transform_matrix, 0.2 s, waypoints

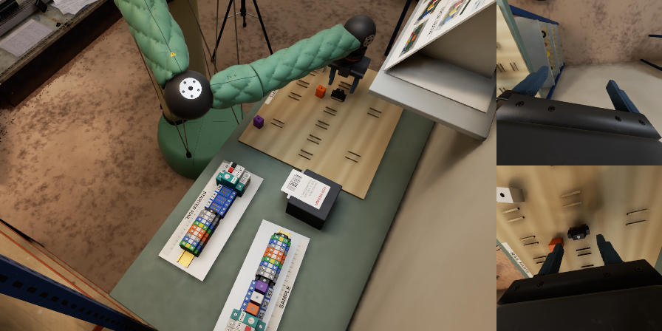R 678 142 80, 0 0 -100, 95 32 0, 63. L 498 548 253, 0 0 -100, 0 100 0, 110. Base. Camera 1075 -625 953, -37 34 -86, 67 74 0
right matrix: -0.323 0.947 0.001 0.678 0.947 0.323 0.001 0.142 0.001 0.001 -1.000 0.080; gripper: 0.063
left matrix: -1.000 -0.004 -0.003 0.498 -0.004 1.000 -0.004 0.548 0.003 -0.004 -1.000 0.253; gripper: 0.110
base: 0.000 0.000 0.000

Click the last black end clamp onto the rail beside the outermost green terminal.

right matrix: -0.322 0.947 0.001 0.678 0.947 0.322 0.001 0.141 0.001 0.001 -1.000 0.057; gripper: 0.060
left matrix: -1.000 -0.004 -0.002 0.498 -0.004 1.000 -0.003 0.548 0.002 -0.003 -1.000 0.253
